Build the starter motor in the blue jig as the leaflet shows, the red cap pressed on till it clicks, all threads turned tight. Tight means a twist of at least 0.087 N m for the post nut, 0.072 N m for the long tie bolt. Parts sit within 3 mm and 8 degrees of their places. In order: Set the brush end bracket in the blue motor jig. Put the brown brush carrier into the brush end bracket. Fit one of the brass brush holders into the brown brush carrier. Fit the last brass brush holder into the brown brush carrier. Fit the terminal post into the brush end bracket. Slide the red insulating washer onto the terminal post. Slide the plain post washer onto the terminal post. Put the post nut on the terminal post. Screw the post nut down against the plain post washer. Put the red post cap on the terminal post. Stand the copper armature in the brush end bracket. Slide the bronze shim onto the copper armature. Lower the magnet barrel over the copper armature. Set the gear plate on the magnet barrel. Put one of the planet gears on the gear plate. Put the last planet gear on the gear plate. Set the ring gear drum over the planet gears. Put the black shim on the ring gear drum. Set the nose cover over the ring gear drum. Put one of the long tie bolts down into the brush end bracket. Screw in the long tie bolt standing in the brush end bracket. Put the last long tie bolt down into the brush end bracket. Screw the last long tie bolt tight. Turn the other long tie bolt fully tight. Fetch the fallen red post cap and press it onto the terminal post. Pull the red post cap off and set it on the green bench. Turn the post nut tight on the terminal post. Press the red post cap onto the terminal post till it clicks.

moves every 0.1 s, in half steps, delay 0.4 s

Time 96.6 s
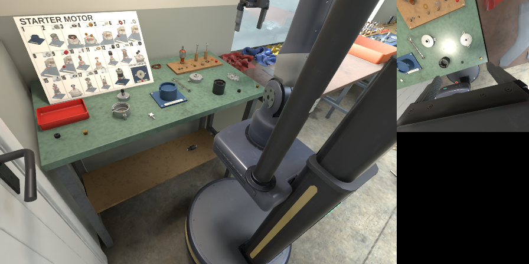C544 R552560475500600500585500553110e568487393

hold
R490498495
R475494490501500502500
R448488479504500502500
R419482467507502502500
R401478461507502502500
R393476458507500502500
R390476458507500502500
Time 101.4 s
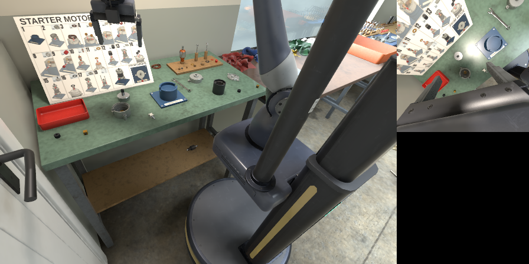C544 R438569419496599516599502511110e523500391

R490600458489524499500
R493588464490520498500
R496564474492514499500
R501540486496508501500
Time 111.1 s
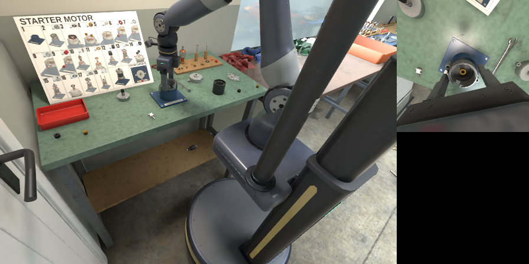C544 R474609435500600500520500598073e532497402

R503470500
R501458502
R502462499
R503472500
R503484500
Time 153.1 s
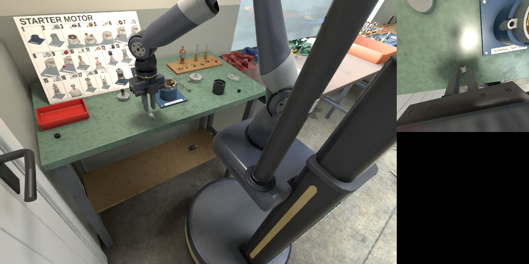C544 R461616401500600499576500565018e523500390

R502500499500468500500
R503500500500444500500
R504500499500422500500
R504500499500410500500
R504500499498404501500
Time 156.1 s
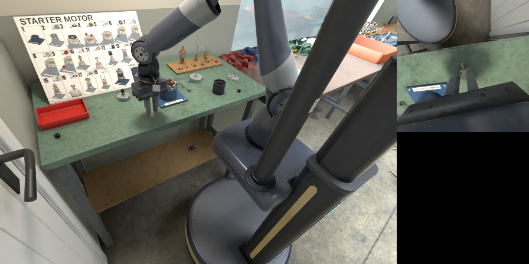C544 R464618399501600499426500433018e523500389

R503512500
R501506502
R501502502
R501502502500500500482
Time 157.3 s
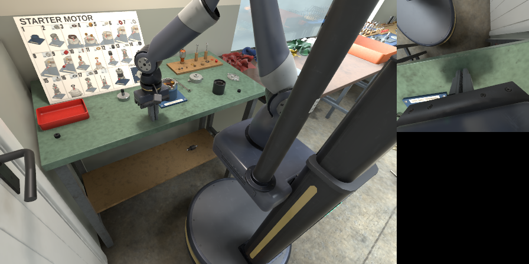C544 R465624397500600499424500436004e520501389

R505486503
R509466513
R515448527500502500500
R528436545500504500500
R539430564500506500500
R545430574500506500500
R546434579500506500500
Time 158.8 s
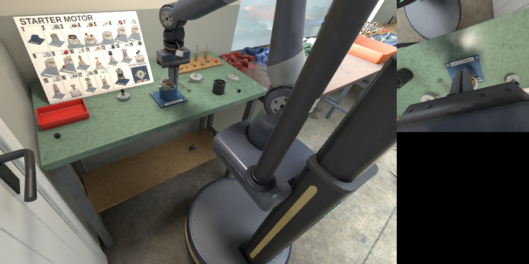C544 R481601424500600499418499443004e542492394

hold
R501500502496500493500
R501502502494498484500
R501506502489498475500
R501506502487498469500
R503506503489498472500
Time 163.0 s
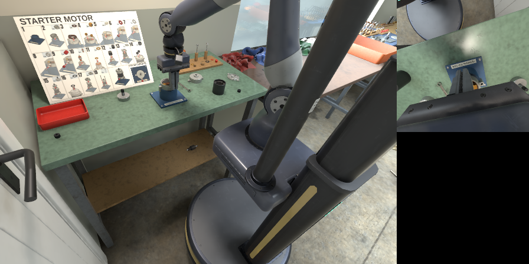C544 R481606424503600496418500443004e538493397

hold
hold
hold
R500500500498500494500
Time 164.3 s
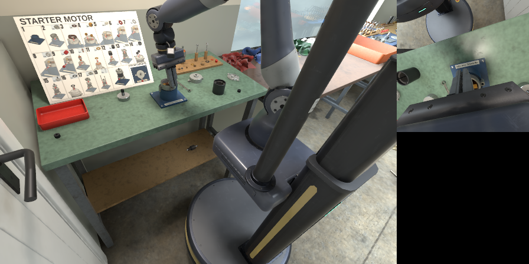C544 R481603425522597491420513441004e531497400

hold
hold
hold
hold
R503500500500502500500
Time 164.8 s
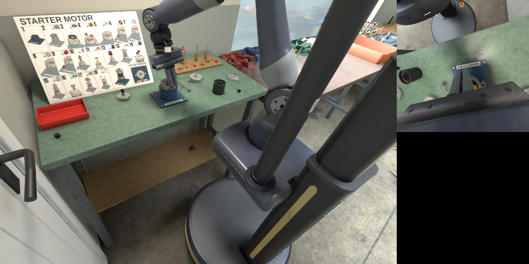C544 R481603425526596489421515440004e529499401

R504502499
R504504499
R502504499
hold
R500498497
R502498496
hold
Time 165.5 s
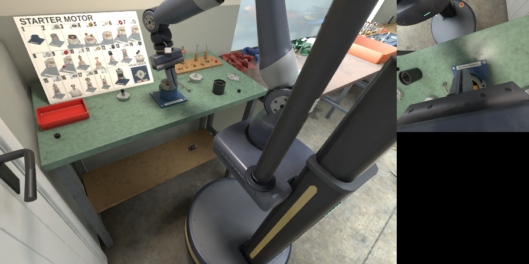C544 R482604425526596489421515441004e529499401

R503500497500502503500
R503502497499502508500
R503502497499502514500
R503504497500504518500
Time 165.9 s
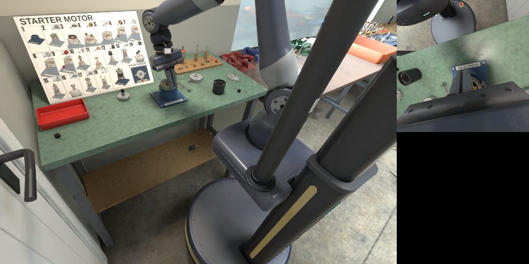C544 R481604424526596489421515441004e528499401

R504504499503504521500
R504504499505502522500
R504504499510500518500
R504502499512500514500
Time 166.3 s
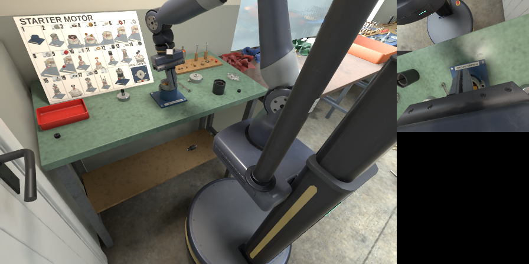C544 R481605424520597489419510442004e531497401

R503500497508500506500
hold
hold
hold
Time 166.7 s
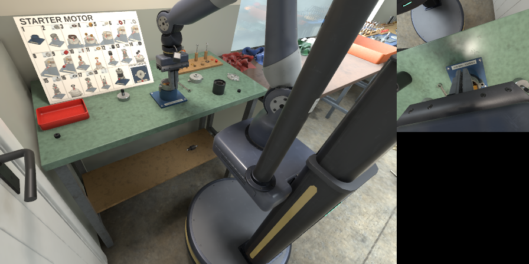C544 R481606424505600493417500444004e537494398

R503502500501500502500
R503504500504500502500
R503508500504500502500
R503512500
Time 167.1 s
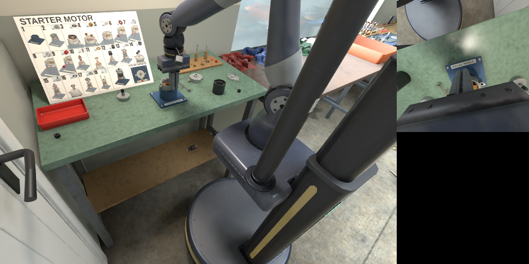C544 R482606424502600497417500444004e539493397

R503510500501500502500
R503506500
hold
hold
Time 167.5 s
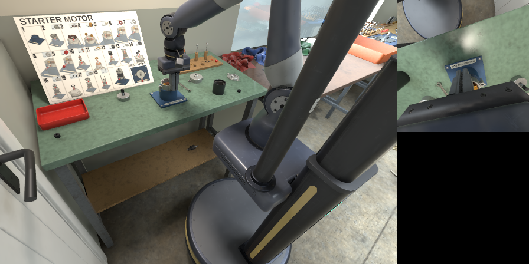C544 R482607424501600499417500444004e539493396

R502500499500500500510
hold
hold
hold
hold
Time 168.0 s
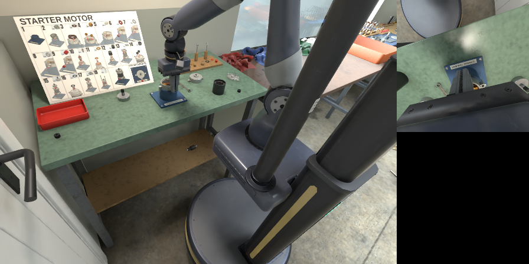C544 R482609424500600500417500444004e538493397

hold
R503492500
R503482500
R503464500
R503448500
R508434493
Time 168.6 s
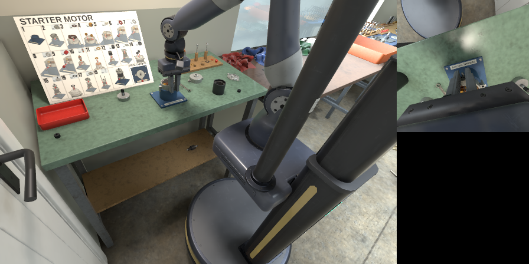C544 R482609424500600500417500444014e538493397

R514426483
R521424472
R524428466
R522444470
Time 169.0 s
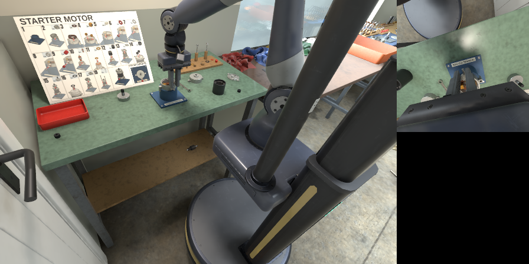C544 R482602424500600500417500444014e542492395

R516462479
R509482489
hold
hold
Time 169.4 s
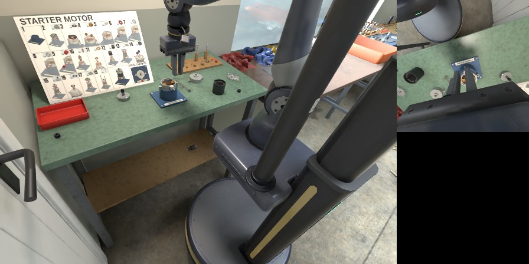C544 R485586419500600500417500444014e554488388

hold
hold
hold
hold
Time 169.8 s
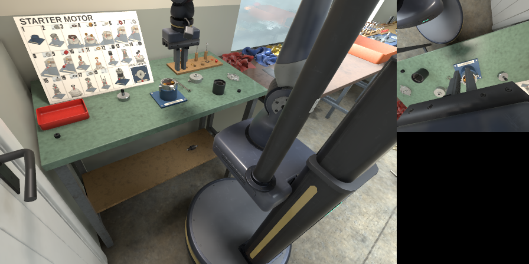C544 R487581416500600500417500444014e558487386

R501506502e498508501
R501520502e498520501
R503534500e498534501
R503544500e498540501
R502550499e494544502
R500546500e496542501
R501540502e498542501
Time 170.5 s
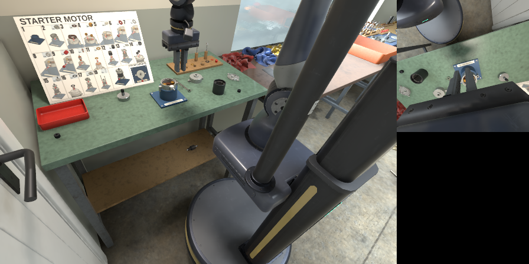C544 R487583416500600500417500444014e558489386

R503536500e500540500
R503538500e500540500
R503540500e498540501
R501540502e498540501
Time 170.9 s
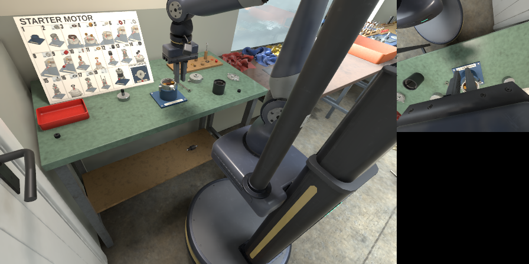C544 R487594416500600500417500444014e557498386

R500536500e498540501
R500538500e500540500
R503538500e500542500
R503532500e504540499
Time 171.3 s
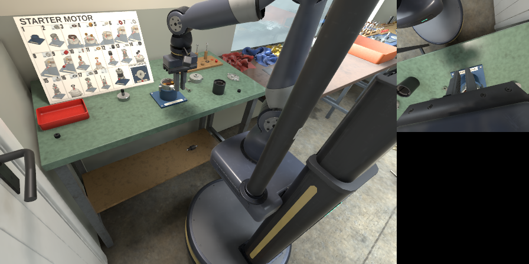C544 R487602416500600500417500444014e557507386

R503518500e504532499
hold
hold
R500500500
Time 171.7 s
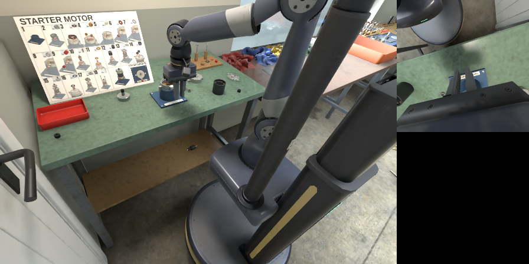C544 R487611416500600500417500444014e557515386

hold
hold
R513498512500508500511
R528494529500518500500
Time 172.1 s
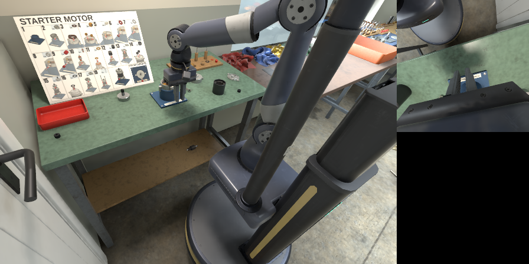C544 R487613416500600500417500444014e558519386

R546488550500532500500
R561484571500546500500
R574482584500554500500
R579482585500558500500
R581482591500560500500
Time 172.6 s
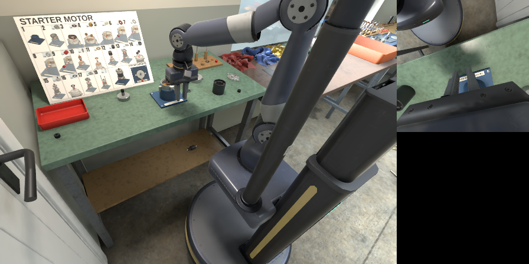C544 R490613419500600500414500449025e559519386

R577482590499558498500
R569484593500556497500
R559488600502554499500
R544492607502548499500
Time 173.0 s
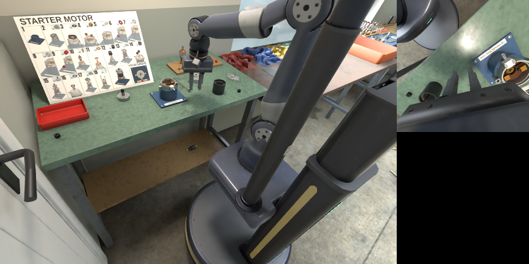C544 R505609436499600499401499485025e565519385

R531496613502544499500
R524500617502542499500
R521500616500538500500
R519500621500536500500
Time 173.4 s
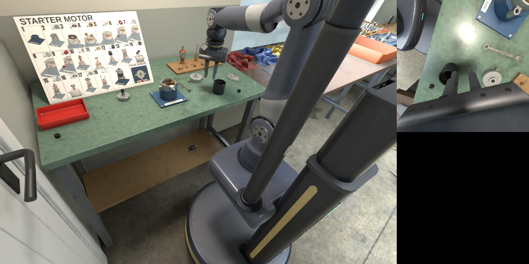C544 R519606456499600499404499527025e564519391

R519500621502536499500
R519500618502534499500
R520500612502532499500
R519500608500528500500
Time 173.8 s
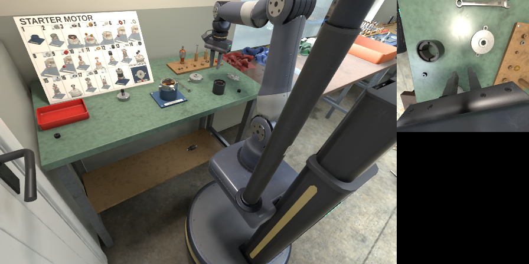C544 R525605481499600499417500556025e558523408

R515502603500526500500
R503508595503520500500
R489516583503514500500
R479524565
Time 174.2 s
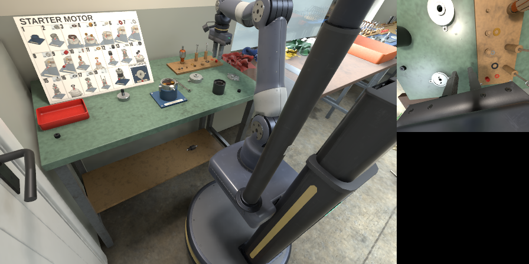C544 R529605507499600499434501575025e555533428

R478528545
R484522527
R492516512
hold
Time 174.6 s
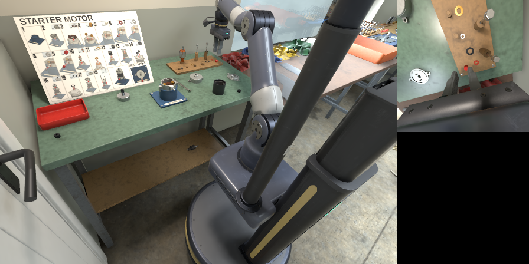C544 R529607528499600499447501585025e552550447

hold
R502498499
R502500499500502500500
hold
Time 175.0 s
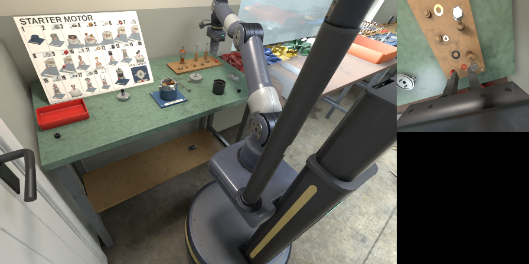C544 R526613535499600499448500585025e550561455

R502498499500500500500
hold
hold
hold
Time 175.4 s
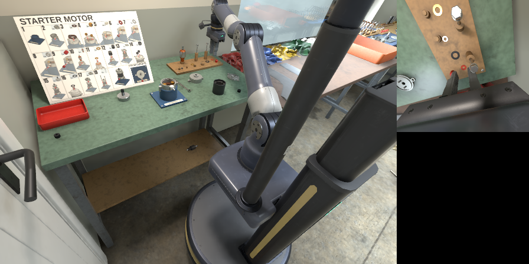C544 R526613535499600499448500586025e550561455

hold
R499498498
hold
R500498497
hold
R500498497
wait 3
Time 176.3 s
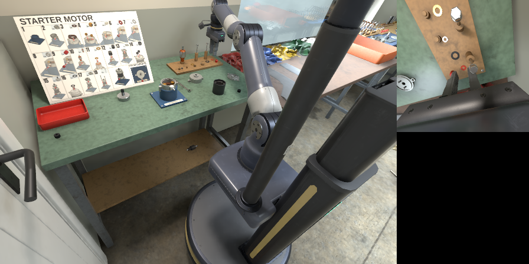C544 R526613535499600499448500585025e549561455

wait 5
R502498499500490500500
R501498502500480500500
R501498502500478500500
R501498502500478500500
hold
hold
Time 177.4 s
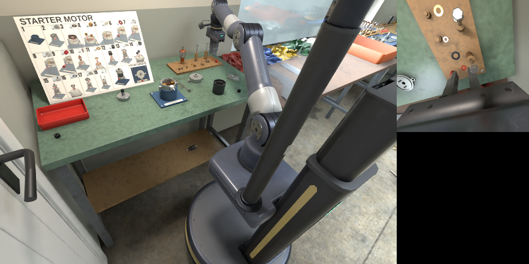C544 R525613535499600499445500584025e549561455

hold
hold
hold
R502500499502512499500
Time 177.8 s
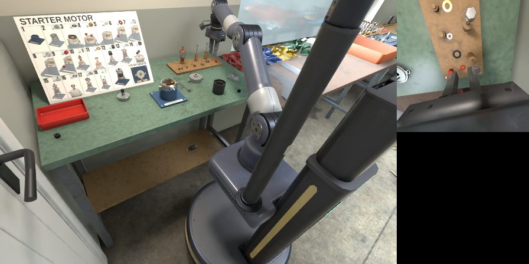C544 R525613536500600499434501575025e549562455

R502500499502528499500
R500500497500550500500
R500502497500572500500
R503502497500588500500
R502502499500592500500
R502502499500594500500
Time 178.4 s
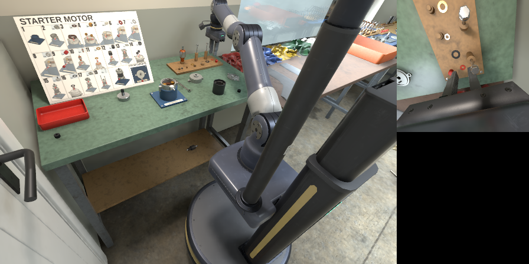C544 R526613536500600500442500582025e549561455

R502502499502594499500
R502502499502590499500
R500502497500582500500
R500502497500562500500
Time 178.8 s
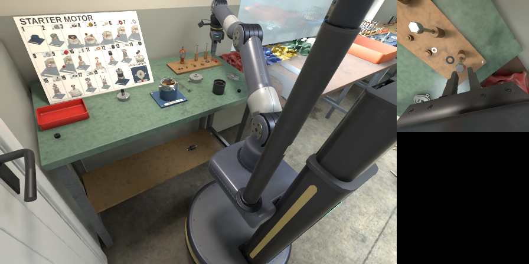C544 R526614536500600499499501600025e549561455

R502500499500538500500
R502498499500520500500
hold
hold
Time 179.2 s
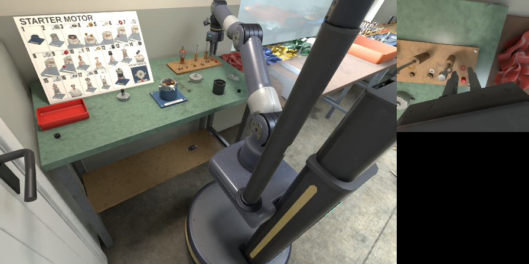C544 R526615536500600499561500579025e549561455

hold
hold
R503508497
R503518497
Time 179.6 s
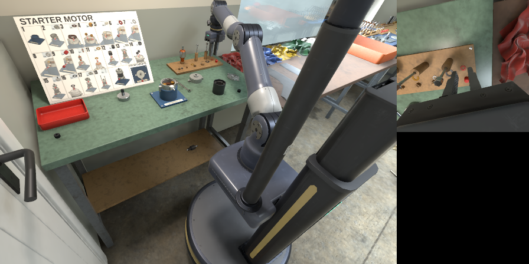C544 R526615536500600499575500566025e549561455

R503526497
R503528497
R503520497
R502510499501500502500
R502504499
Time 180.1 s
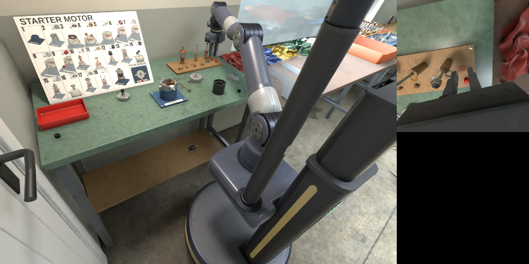C544 R526617536500600499575500566025e549561455

R502502499500500500484
hold
hold
hold
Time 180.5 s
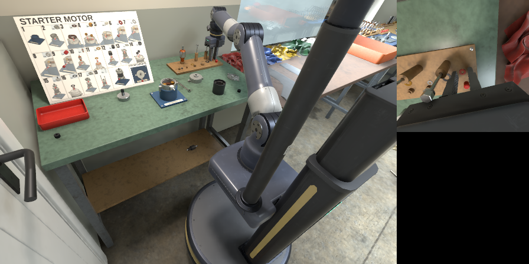C544 R526621535500600500575500566025e550560454

hold
hold
R502494499
R502486499
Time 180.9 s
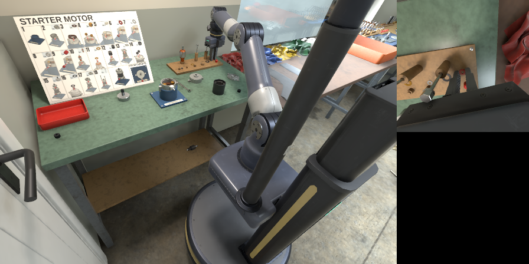C544 R526621535500600500575500566015e550560454

R500470497
R499458496
R492450488502496496500
R483454475501492489500
R467458452503486479500
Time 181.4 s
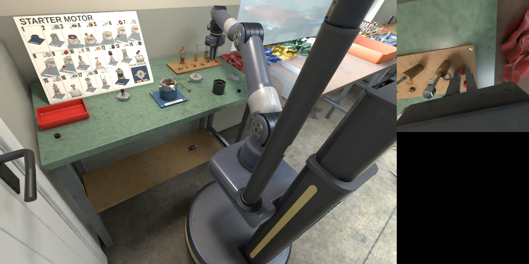C544 R526620535500600499575500566015e550560454

R451464431505478469500
R447464414509472461500
R449466407510468457500
R455466402512464456500
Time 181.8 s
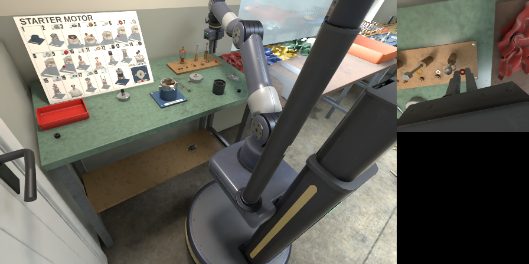C544 R524610532506600500572496569015e548558452

R461466399512460453500
R465466398516454452500
R468464398519450452500
R472464400521446451500
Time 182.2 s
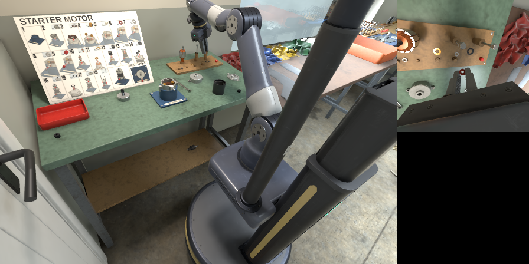C544 R512603513533594512550472582015e539545437

R474466399522442449500
R472466397527436448500
R470468397528430447500
R467476400529426448500
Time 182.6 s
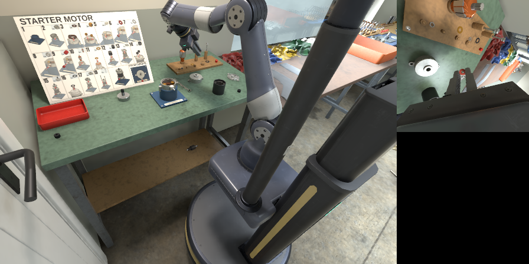C544 R505595491555573540504450586015e534533415

R462484398529422448500
R463494392529420451500
R464502391529422454500
R467512388528422455500
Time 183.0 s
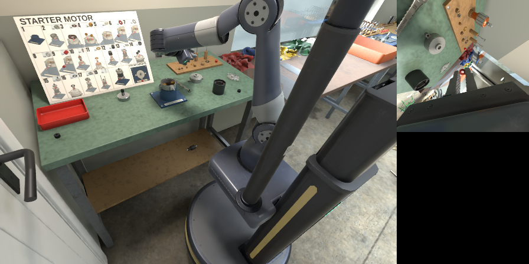C544 R498588469546539579443444561015e538525396

R473522389524424458500
R483536391523426459500
R490550403521436466500
R494564431516454476500
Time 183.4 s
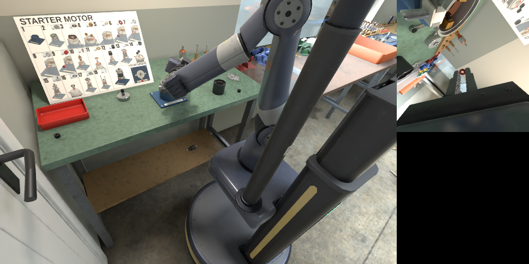C544 R489587444499509600406465502015e547521383

R494570463508474485500
R498556489502488493500
R498534501
R501516504
